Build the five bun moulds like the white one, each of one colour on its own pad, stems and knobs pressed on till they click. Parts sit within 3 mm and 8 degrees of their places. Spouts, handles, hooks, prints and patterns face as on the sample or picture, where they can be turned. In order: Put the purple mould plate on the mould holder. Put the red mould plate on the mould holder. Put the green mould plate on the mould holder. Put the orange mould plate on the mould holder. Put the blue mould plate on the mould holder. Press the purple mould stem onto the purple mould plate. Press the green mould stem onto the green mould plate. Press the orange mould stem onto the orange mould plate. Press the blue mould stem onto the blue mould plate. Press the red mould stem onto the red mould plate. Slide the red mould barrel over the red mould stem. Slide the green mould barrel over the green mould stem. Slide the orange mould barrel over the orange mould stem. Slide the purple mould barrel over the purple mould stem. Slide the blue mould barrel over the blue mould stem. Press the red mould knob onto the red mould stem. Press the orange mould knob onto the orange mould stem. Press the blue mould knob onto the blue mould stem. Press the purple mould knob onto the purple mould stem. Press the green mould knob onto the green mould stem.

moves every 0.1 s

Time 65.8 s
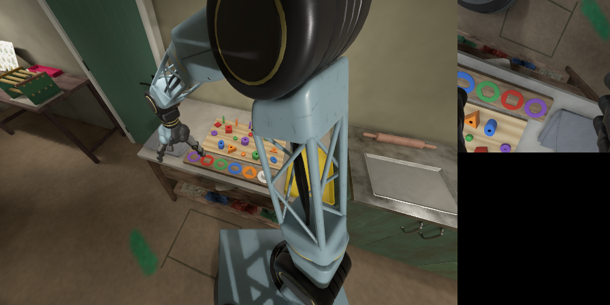C551 R446647371500600500400500501152t500408676i530590678m500590678r470590678e511511302

hold
B503500495
B510500483
B520499466
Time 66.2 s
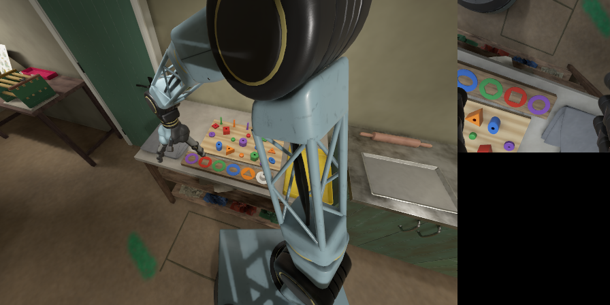C550 R446647371500600501400500501152t500408676i530590678m500590678r470590678e511511302

R502501503 B529499451
R503501503 B535498442
R502500501 B538498437
B538498437
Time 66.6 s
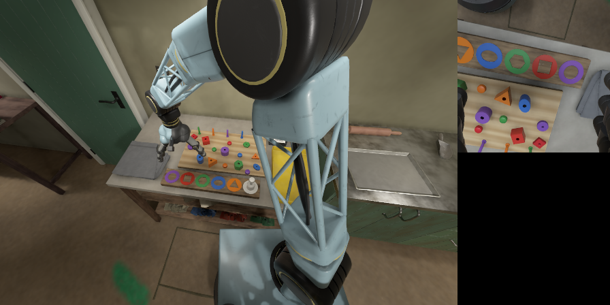C551 R447647371500600500400500501152t500408676i530590678m500590678r470590678e510511299

B534498444
B527499455
R499499498 B518499470
hold
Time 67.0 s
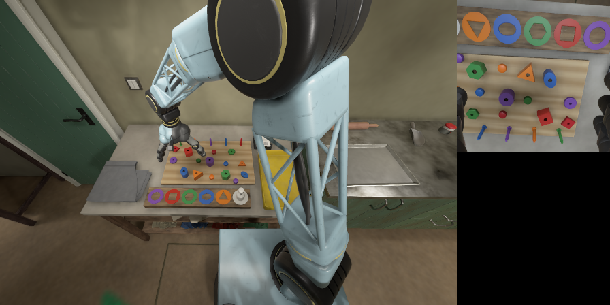C551 R446647371500600500400500501152t500408676i530590678m500590678r470590678e511511302

R498499497
R499499497
hold
hold
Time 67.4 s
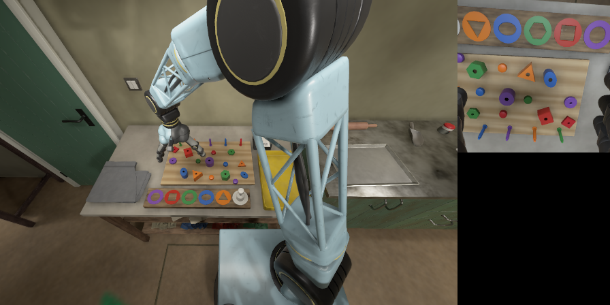C551 R446647371500600500400500501152t500408676i530590678m500590678r470590678e511511302

hold
hold
hold
hold
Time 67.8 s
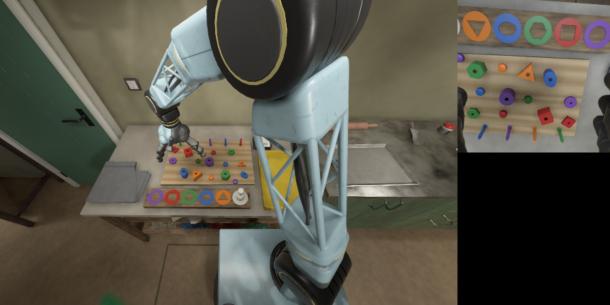C551 R446647371500600500400500501152t500408676i530590678m500590678r470590678e511511302

R495504506t500503500i500497500m500497500r500497500
R489510513t500507500i500493500m500493500r500493500
R481519523t500509500i500491500m500491500r500491500
R475525529t500510499i500490499m500490499r500490499
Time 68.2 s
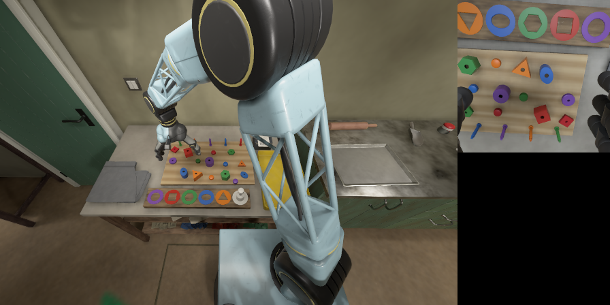C551 R440653378500600500400500501142t500416676i530581679m500581679r470581679e506515308

R471528533t500509499i500490499m500490499r500490499
R470531535t500508500i500490500m500490500r500490500
R471532535500501501500t500507500i500490500m500490500r500490500
R472534534t500507500i500490500m500490500r500490500
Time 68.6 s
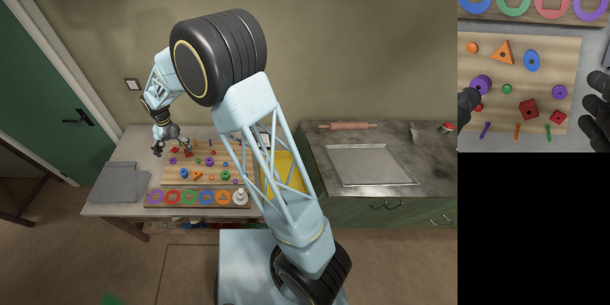C551 R430664391500600499400500502122t500425676i530570678m500570678r470570678e494528322

R472535533t500507500i500489500m500489500r500489500
R473537532t500508499i500489500m500489500r500489500
R474538531t500508499i500489500m500489500r500489500
R476540530t500509500i500489500m500489500r500489500
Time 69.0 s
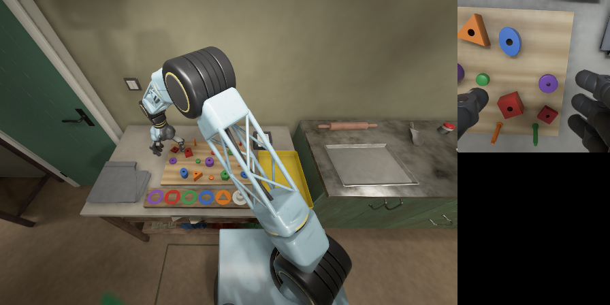C551 R417682406500600499400500502097t500435676i530555678m500555678r470555678e483545335

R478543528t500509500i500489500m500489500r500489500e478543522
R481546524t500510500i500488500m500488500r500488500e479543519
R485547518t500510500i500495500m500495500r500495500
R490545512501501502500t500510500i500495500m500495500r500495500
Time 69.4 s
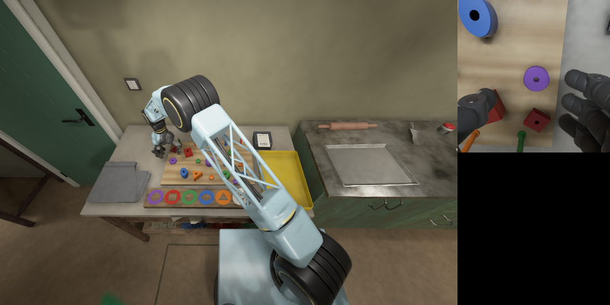C551 R409701415500600499400500502075t500445676i530544678m500544678r470544678e475564345

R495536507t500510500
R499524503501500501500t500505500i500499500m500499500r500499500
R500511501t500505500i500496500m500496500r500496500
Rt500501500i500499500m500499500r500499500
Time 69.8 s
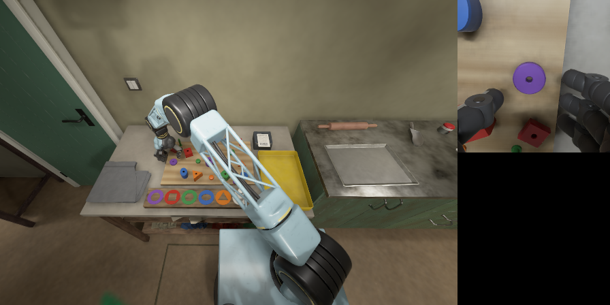C551 R408710416499600500400499502065t500452676i530541678m500541678r470541678e472572348

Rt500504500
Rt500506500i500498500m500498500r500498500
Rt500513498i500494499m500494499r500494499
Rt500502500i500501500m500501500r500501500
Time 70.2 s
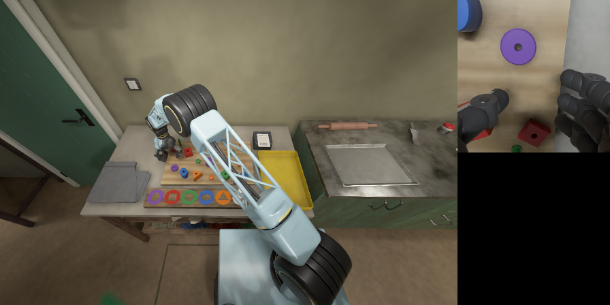C551 R408710416499600500400499502054t500460675i530538678m500538678r470538678e472572348

R502500496500499500500
R504499489500497500500
R507499481500495500500
R511499473500493500500
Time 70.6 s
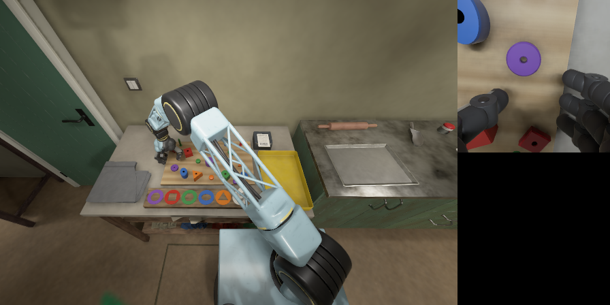C551 R410710411499600500400499497060t500457676i530541678m500541678r470541678e473569347

R512499472500493500500
R509499478500494500500
R505500486500496500500
hold
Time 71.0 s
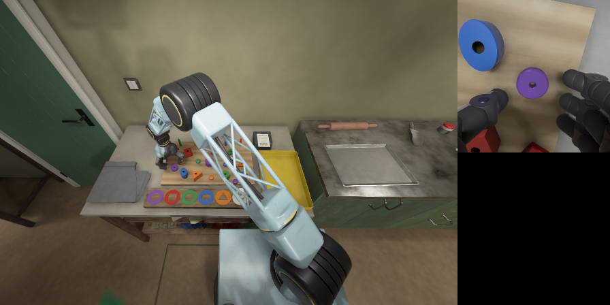C551 R413710402498600500401498489060t500457676i530541678m500541678r470541678e475562343

hold
hold
R501506499t500501500i500499500m500499500r500499500
R501512497
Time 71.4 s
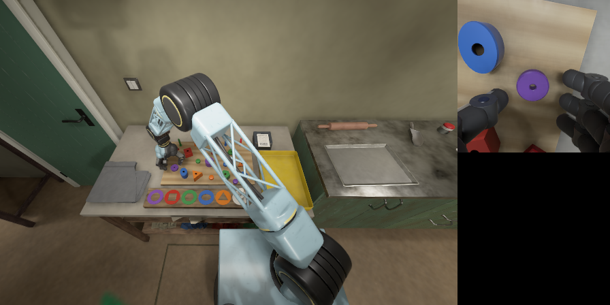C551 R414712402499600500401499490060t500457676i530541678m500541678r470541678e475562344

R501517497499500500500
R501518499
R501515500
R501510500
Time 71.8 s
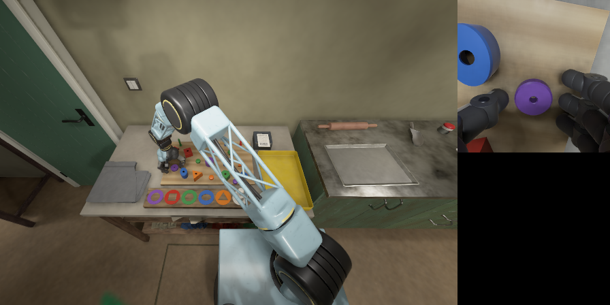C551 R414718401499600499401499489059t500458676i530540678m500540678r470540678e474567345

R500504500
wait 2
R500502500
hold
Rt500499500
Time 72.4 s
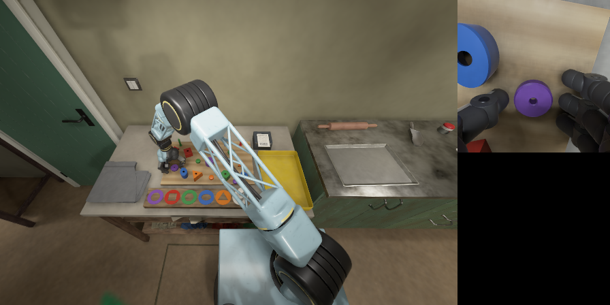C551 R414719402499600499401499490059t500458676i530540678m500540678r470540678e473568346

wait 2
R500502501t500504500i500497500m500497500r500497500
R500502502500499500500t500507500i500493500m500493500r500493500
Rt500511500i500490500m500490500r500490500
R500502501500500501500t500502500i500499500m500499500r500499500
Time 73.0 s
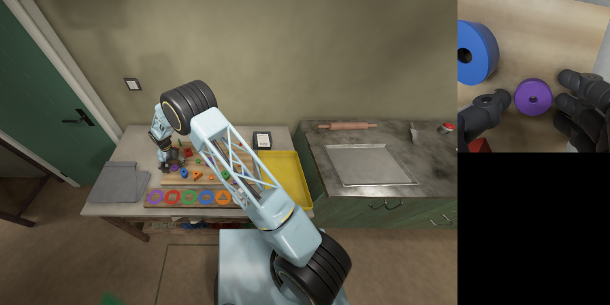C551 R414719402499600500401499489049t500462676i530534678m500534678r470535678e473568346

Rt500505499i500498500m500498500r500498500
Rt500506499i500498500m500498500r500498500
hold
hold
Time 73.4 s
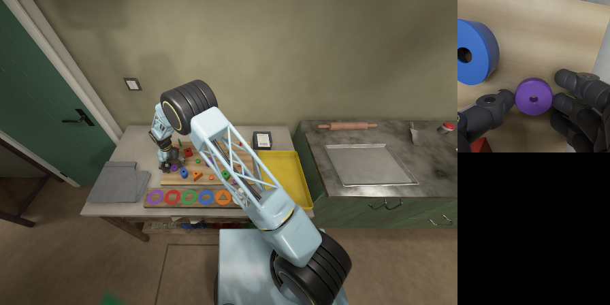C551 R414719402499600500401499489044t500465675i530532678m500533678r470533678e473568346

R500502499i500498499m500497499r500498499
Rt500504499m500496499
R500501499r500498500
R499493499
R499484497
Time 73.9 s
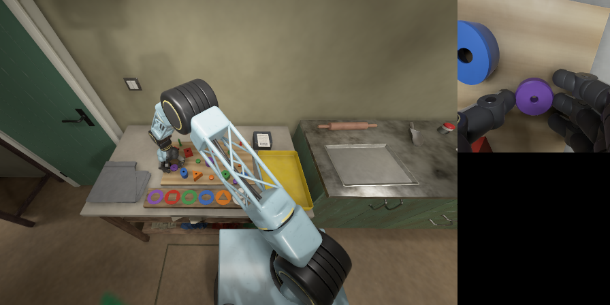C551 R414717402499600500401499489043t500466675i530530677m500533678r470530678e473567345

R496473487e501479485
R492468476
R487473463
R485482455
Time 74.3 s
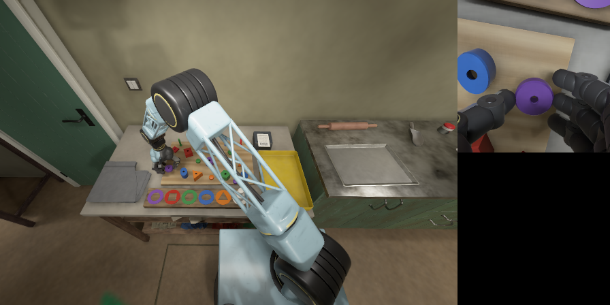C551 R409706390498600500401498489043t500467675i530530677m500533678r470530678e473557338

R484491450
R483495449
R483499449
R483500450
